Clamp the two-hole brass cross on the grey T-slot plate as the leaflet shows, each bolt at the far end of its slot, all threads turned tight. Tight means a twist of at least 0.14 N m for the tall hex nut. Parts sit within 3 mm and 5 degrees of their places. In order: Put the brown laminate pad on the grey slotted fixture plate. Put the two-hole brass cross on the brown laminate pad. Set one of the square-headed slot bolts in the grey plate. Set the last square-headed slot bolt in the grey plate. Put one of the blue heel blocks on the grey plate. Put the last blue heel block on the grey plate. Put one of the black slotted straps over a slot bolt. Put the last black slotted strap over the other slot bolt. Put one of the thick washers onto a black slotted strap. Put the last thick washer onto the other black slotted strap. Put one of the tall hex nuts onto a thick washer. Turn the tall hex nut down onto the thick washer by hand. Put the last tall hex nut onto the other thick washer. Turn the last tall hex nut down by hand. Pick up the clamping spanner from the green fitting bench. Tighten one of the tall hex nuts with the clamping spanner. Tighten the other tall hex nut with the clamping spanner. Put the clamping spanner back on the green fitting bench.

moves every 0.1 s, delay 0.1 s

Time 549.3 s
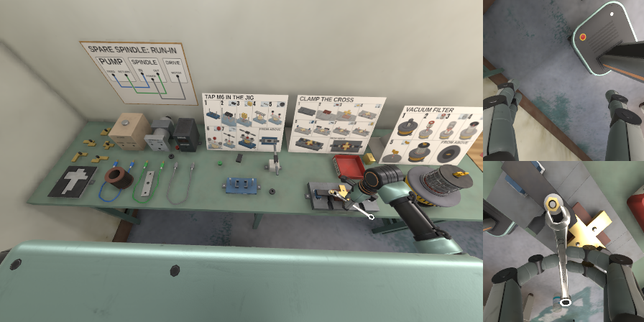C557 R615670307509600500572493570008t500486630i512511631m488511631e618604228 L418694251500600500574500433126t500575645i512426647m488426647e396592189

R496499498498506501500
R498498501498500501500
R501499503499495501500
R502499504500493500500
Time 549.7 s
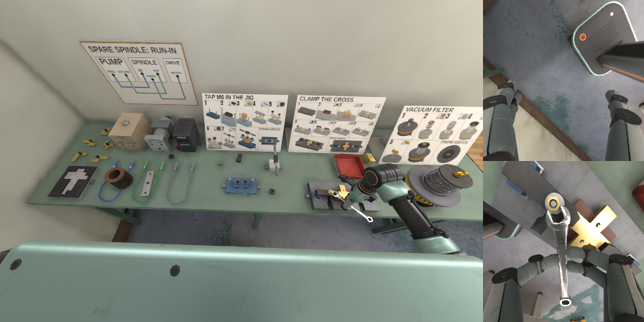C557 R614669306508600496576497565008t500486630i512511631m488511631e617605230 L418694251500600500574500433126t500575645i512426647m488426647e396592189

R502499504500492500500
R501499504501493500500
R500499503502494499500
R500499502502495498500
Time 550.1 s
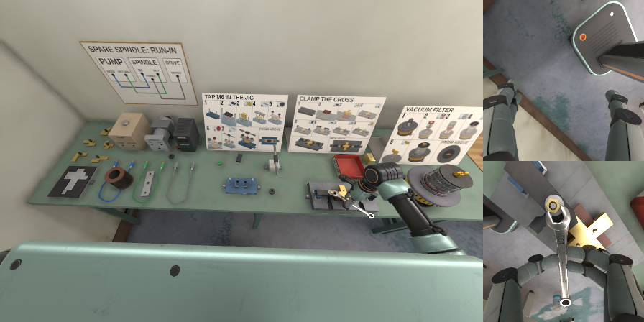C557 R614670308508600497569497573008t500486630i512511631m488511631e616605231 L418694251500600500574500433126t500575645i512426647m488426647e396592188

R499500501503497498500
R498500501503498499500
R497499501
R497499501
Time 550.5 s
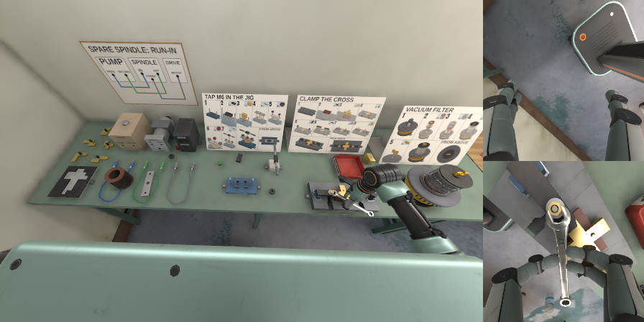C557 R614670309510599502564492576008t500486630i512511631m488511631e616605229 L418694251500600500574500433126t500575645i512426647m488426647e396592189

R496499501
R496499501
R497499501
R498499500
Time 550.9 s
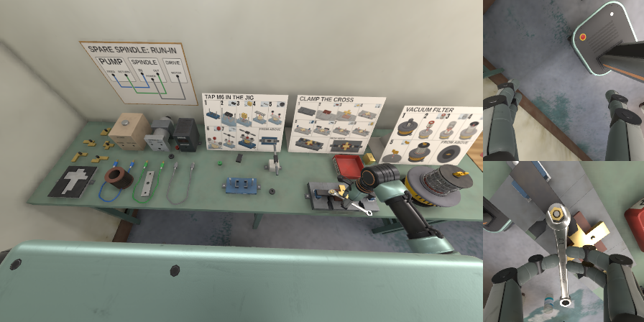C557 R613670309510599502564492576008t500486630i512511631m488511631e615607229 L418694251500600500574500433126t500575645i512426647m488426647e396592188

hold
hold
hold
R499499499500501500500
R498499498500504500500
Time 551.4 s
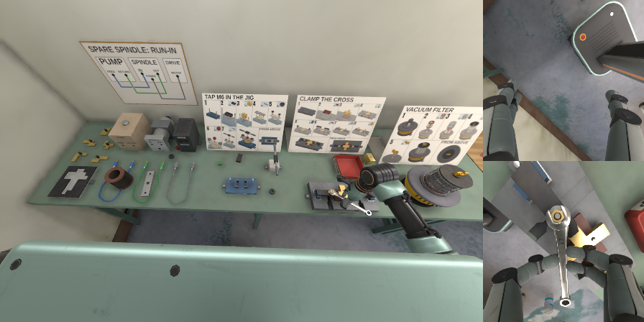C557 R612670309510599502564492576008t500486630i512511631m488511631e615607230 L418694251500600500574500433126t500575645i512426647m488426647e396592188

R497499496500508500500
R496499495500510500500
R496499495500511500500
R495499495500511500500
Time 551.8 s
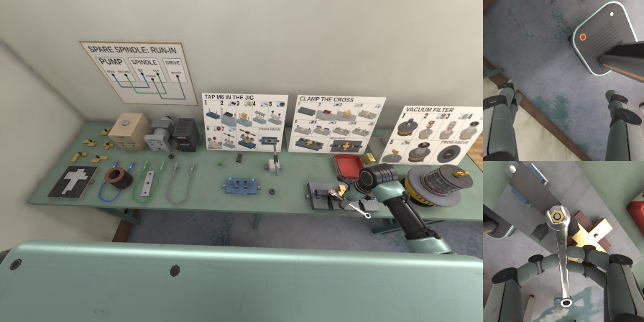C557 R611670308510599501573492568008t500486630i512511632m488511631e614607229 L417694251500600500574500433126t500575645i512426647m488426647e396592188

R495499495500511500500
R500499499500499500500
hold
hold
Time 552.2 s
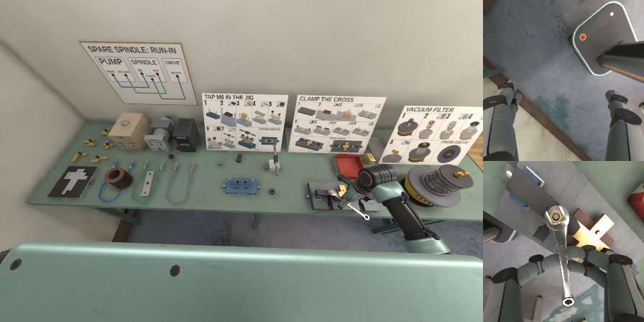C557 R611670308510599500577492564008t500486630i512511632m488512632e614607229 L417694251500600500574500433126t500575645i512426647m488426647e396592188

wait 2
Ri500490493m500490494
hold
R499499499
R499499500
R499499500500501500500
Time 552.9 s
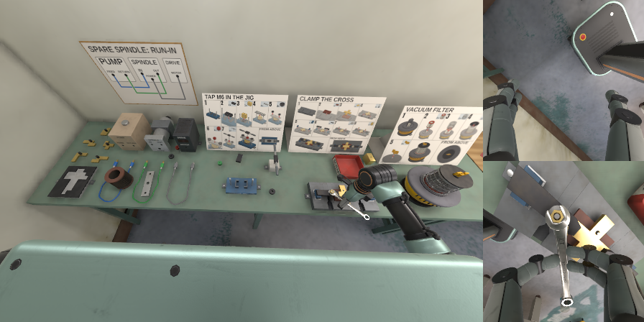C557 R611670308510599500576492564008t500487629i512511632m488512632e614607229 L418694251500600500574500433126t500575645i512426647m488426647e396592188

hold
R499498499501501500500
hold
R499499499500501500500
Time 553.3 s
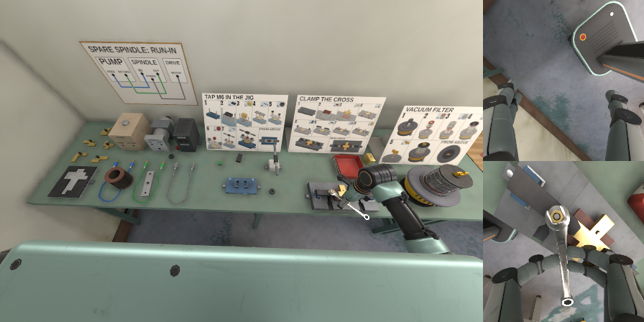C557 R611670308510599500577492563008t500486629i512511632m488512632e614607229 L417694251500600500574500433126t500575645i512426647m488426647e396592188

hold
hold
hold
R499499499500502500500
hold
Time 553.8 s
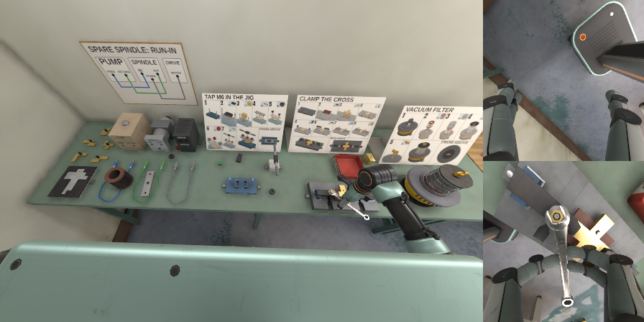C557 R611670308510599500577492563008t500486629i512511632m488512632e614607229 L417694251500600500574500433126t500575645i512426647m488426647e396592188

R498499499500502500500
hold
hold
hold
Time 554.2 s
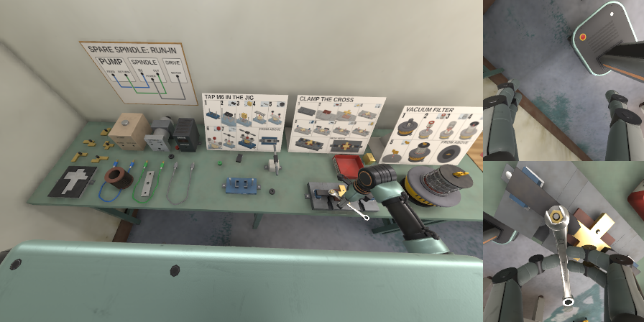C557 R610670307510599500579492561008t500486629i512511631m488512632e614608229 L417694251500600500574500433126t500575645i512426647m488426647e396592188

hold
hold
Rt500510494i500489493m500489494
R498498499500502500500
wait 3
R500499500501497500500
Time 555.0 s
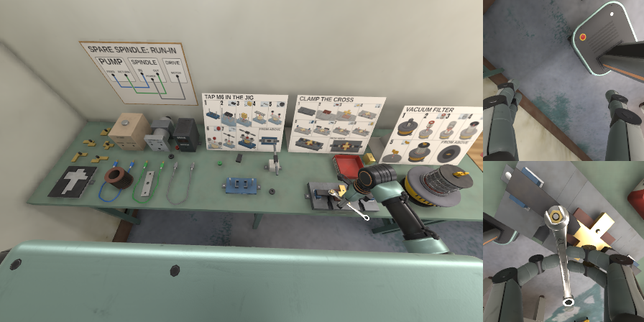C557 R610670307510599499579492561008t500486630i512511632m488512632e614608229 L417694251500600500574500433126t500575645i512426647m488426647e396592188

R501499501501494500500
R501499501500494500500
R501499502500496499500
R501499501500498499500
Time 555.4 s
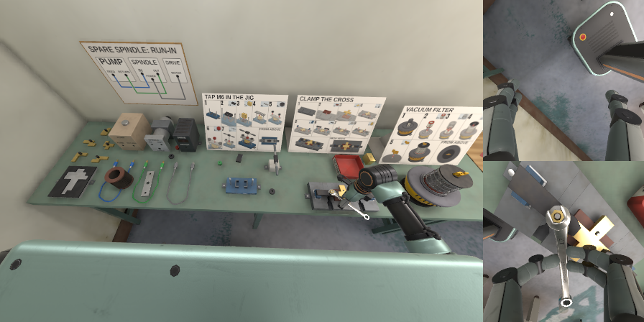C557 R611670308510600501575492566008t500486630i512511631m488511631e614607229 L418694251500600500574500433126t500575645i512426647m488426647e396592189

hold
hold
hold
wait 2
R501499501500497500500
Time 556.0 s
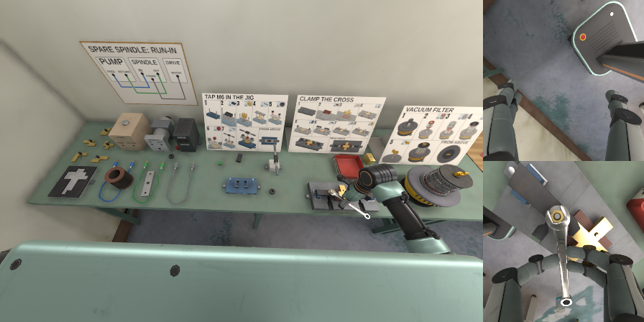C557 R611670308511599501573492567008t500486630i512511631m488511631e614607229 L418694251500600500574500433126t500575645i512426647m488426647e396592189

R502499502500494500500
R503499501500495500500
R503499500
R504499498
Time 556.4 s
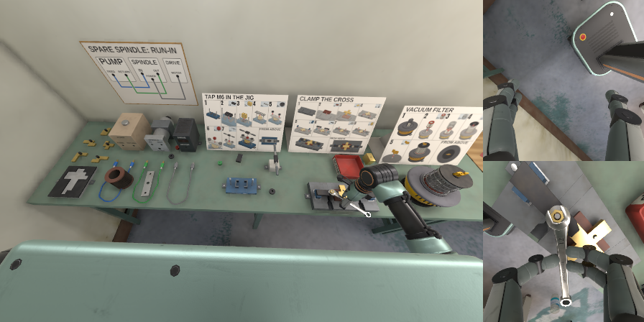C557 R612670309510599501569492572008t500486630i512511631m488511631e615607229 L418694251500600500574500433126t500575645i512426647m488426647e396592189

R506499497
R500500500
hold
hold
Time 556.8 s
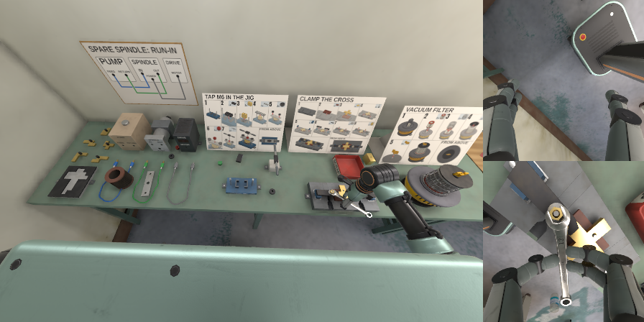C557 R612670309510599501569492572008t500486630i512511631m488511631e615606229 L418694251500600500574500433126t500575645i512426647m488426647e396592189

hold
hold
hold
hold
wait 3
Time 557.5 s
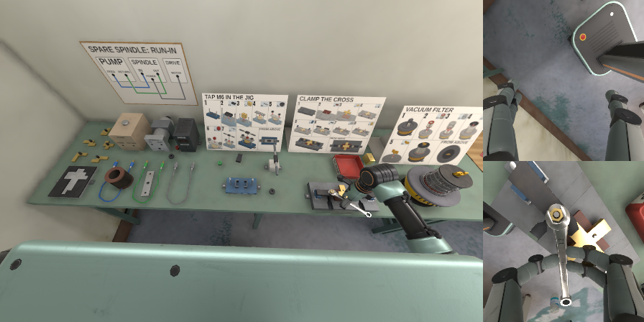C557 R612670309510599501569492572008t500486630i512511631m488511631e615607229 L418694251500600500574500433126t500575645i512426647m488426647e396592189

R500499500500499500500
hold
R501499500
R502499499
R503499498
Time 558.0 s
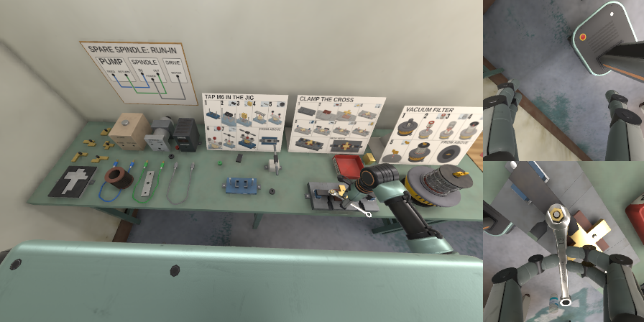C557 R613670309510599501568492573008t500486630i512511631m488511631e615606229 L418694251500600500574500433126t500575645i512426647m488426647e396592189

R505499498
R506500497
R507500496
R507499496
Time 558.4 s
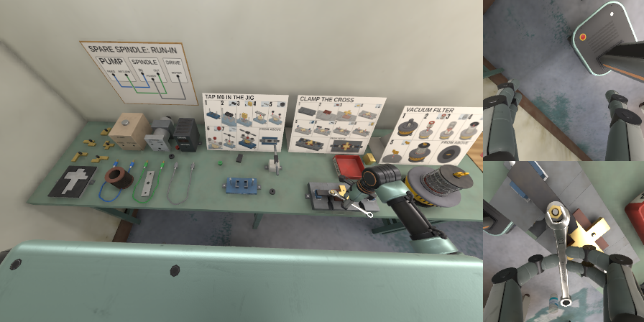C557 R614669308510599501568492573008t500486630i512511631m488511631e617605229 L418694251500600500574500433126t500575645i512426647m488426647e396592188

R506499497
hold
hold
hold
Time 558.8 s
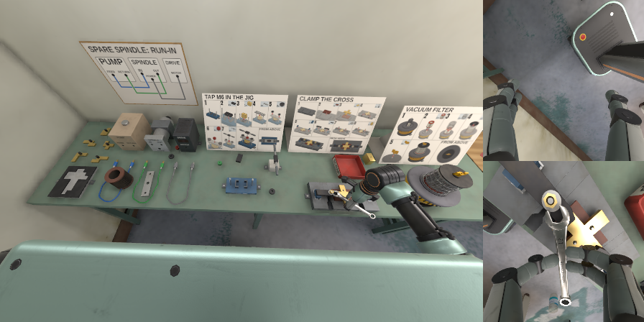C557 R616669307510599501568492573008t500485631i512510630m488510631e619603228 L417694251500600500574500433126t500575645i512426647m488426647e396592189

Ri500491495
hold
R502494498
R504488498500499500500
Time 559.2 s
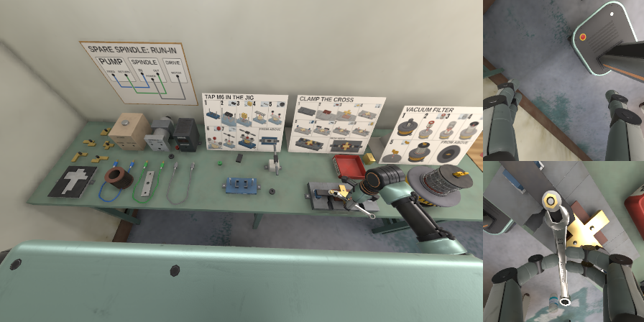C557 R616669307510599501568492573008t500485631i512510630m488510631e619603228 L418694251500600500574500433126t500575645i512426647m488426647e396592189

R507482500500497501500
R511477504499494501500
R519471510499488502500
R527464514498483502500
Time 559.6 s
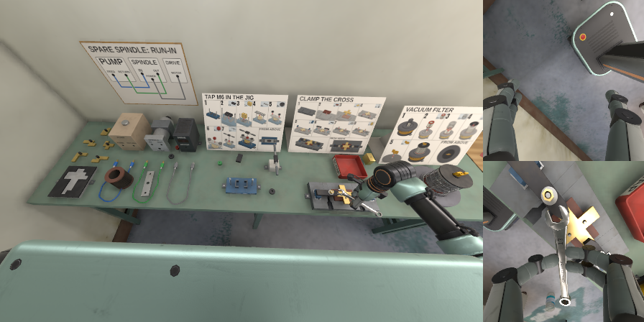C557 R619662308510600501565493576008t500485631i512510630m488510631e626593229 L418694251500600500574500433126t500575645i512426647m488426647e396592189

R533458517498480503500
R535456518498479504500
R534456519499478503500
R532459517499479503500
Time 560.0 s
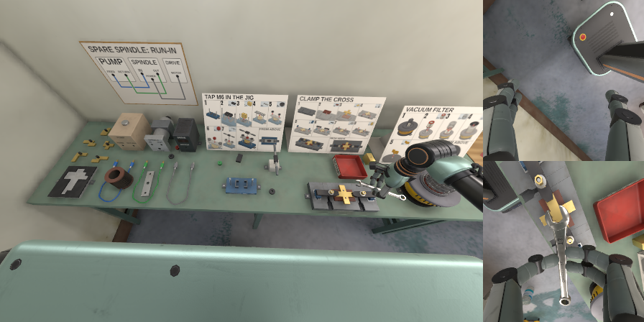C557 R633645315505600501540498591008t500485631i512510630m488510631e635575236 L417694251500600500574500433126t500575645i512426647m488426647e396592188

R528464514499482502500t500512491i500492496m500492495
R522471512499486502500
R515480508499490501500
R509488505500493500500
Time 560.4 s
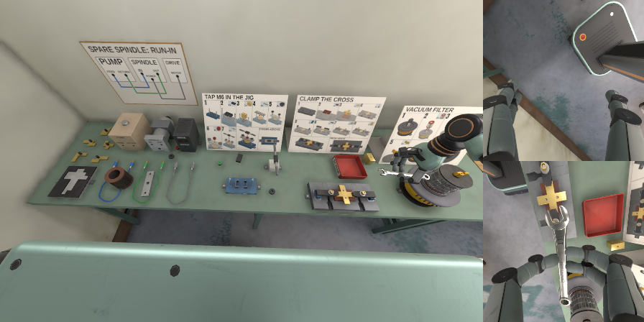C557 R645630321500600500514500599008t500485631i512510630m488510631e635575243 L417694251500600500574500433126t500575645i512426647m488426647e396592189

R503494501
R500497499
R499498499
hold
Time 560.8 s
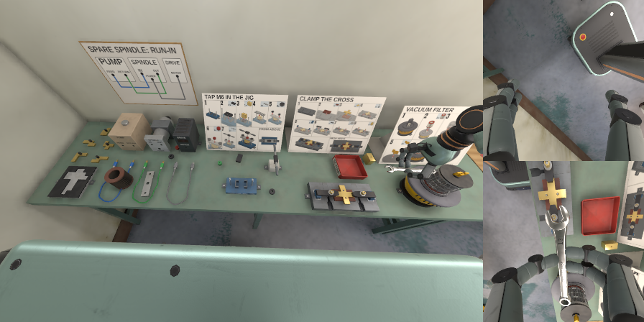C557 R648627323500600500508500600008t500485631i512510630m488510631e634576245 L417694251500600500574500433126t500575645i512426647m488426647e396592188

hold
hold
B500498500
B500492500
B500484500
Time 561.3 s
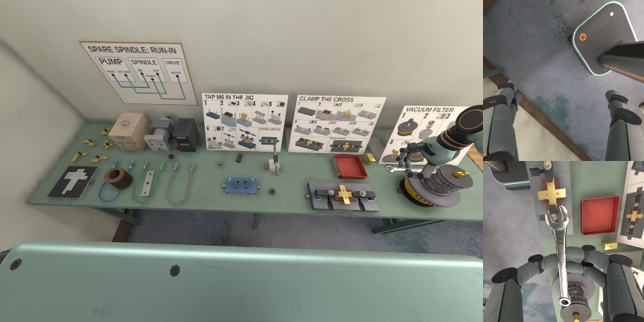C557 R648627323500600500508500600008t500485631i512510630m488510631e634576245 L418694251500600500574500433126t500575645i512426647m488426647e396592188

B500475500
Ri500493497 B500467501
B500459501
B500453500
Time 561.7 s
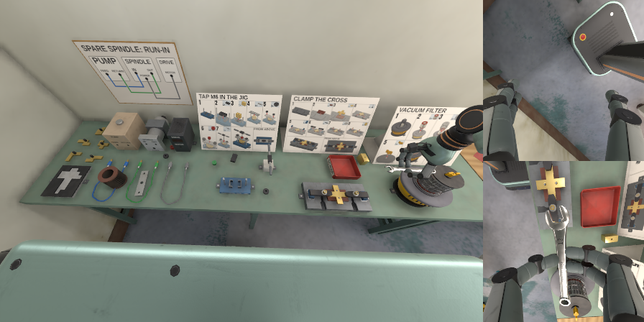C557 R648626323500600500508500600008t500485631i512510630m488510631e635576245 L418694251500600500574500433126t500575645i512426647m488426647e397592188

B500446500
B500442501
B501438501
B501434500
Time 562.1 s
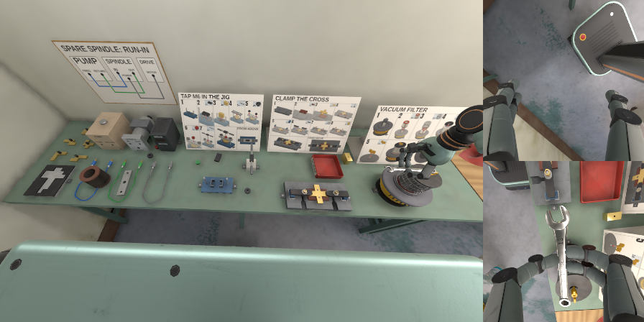C557 R648627323500600500508500600008t500485631i512510631m488510631e634576245 L418694251500600500574500433126t500575645i512426647m488426647e396592188

B500433500
B500432501
B500430501
Rt500512490m500492496 B500431501
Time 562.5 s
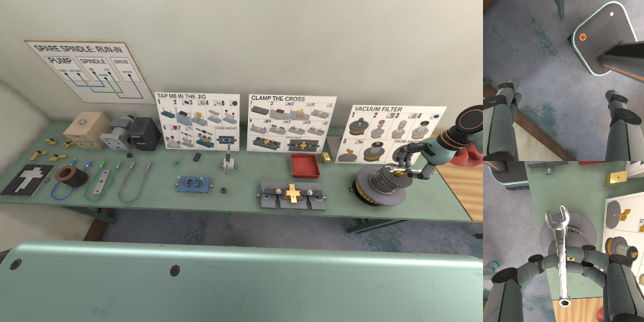C557 R648627323500600500508500600008t500485631i512510631m488510631e634576245 L417694251500600500574500433126t500575645i512426647m488426647e396592188

B500434501
B500439500
B500442500
B500447501
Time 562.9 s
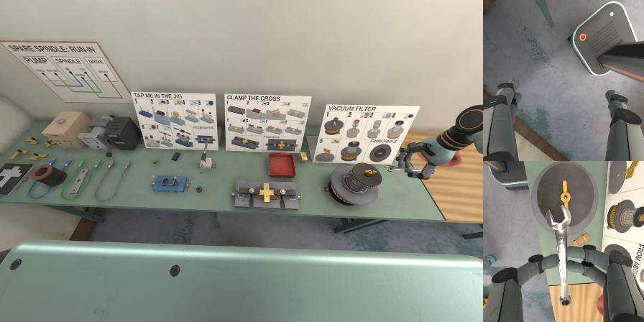C557 R647627323500600500508500600008t500486629i512511632m488511632e633576245 L417694251500600500574500433126t500575645i512426647m488426647e395592188

B500453501
Rt500510494i500490494m500490493 B500459500
B500468500
B500476500
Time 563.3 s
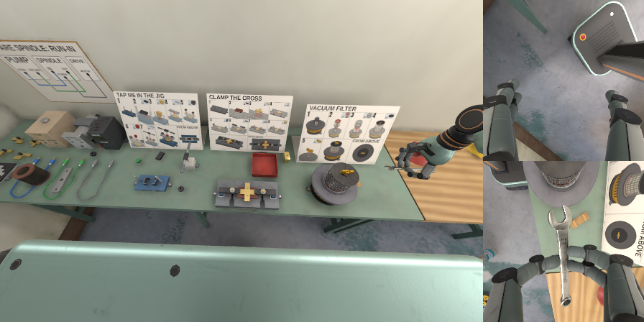C557 R647627323500600500508500600008t500488627i512512633m488512633e633576245 L417694251500600500574500433126t500575645i512426647m488426647e395592189

B500484500
B500493500
Rt500508496i500489493m500489492
hold
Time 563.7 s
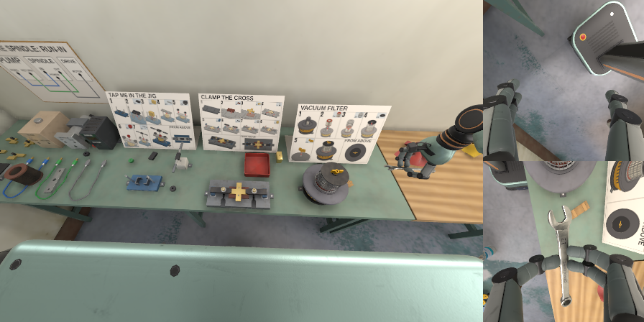C557 R647627323500600500508500600008t500488627i512512633m488512633e633576245 L416694251500600500574500433126t500575645i512426647m488426647e394591189

hold
hold
hold
hold
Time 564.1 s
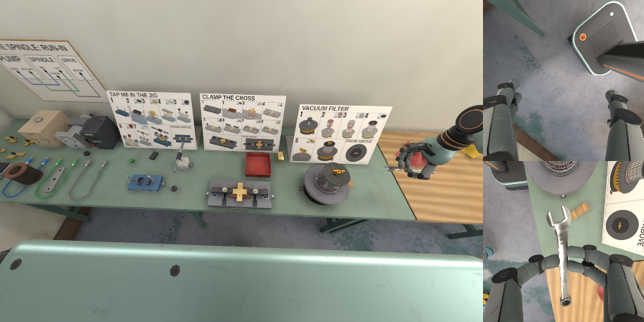C557 R648627323500600500508500600008t500486629i512512632m488511632e635576245 L418694251500600500574500433126t500575645i512426647m488426647e396592188

hold
hold
R500505497
R503513495
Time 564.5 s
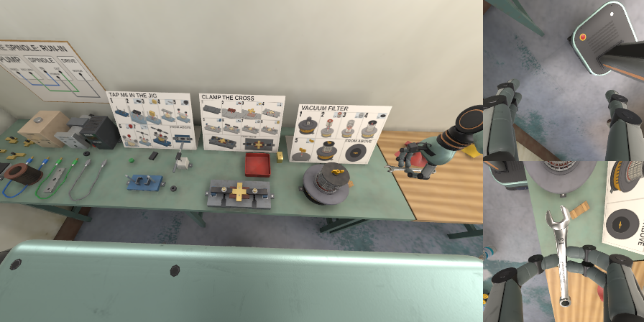C557 R648627323500600500508500600008t500486630i512511631m488510631e634576245 L417694251500600500574500433126t500575645i512426647m488426647e396592188

R507524492
R510533490
R512542487
R513549485
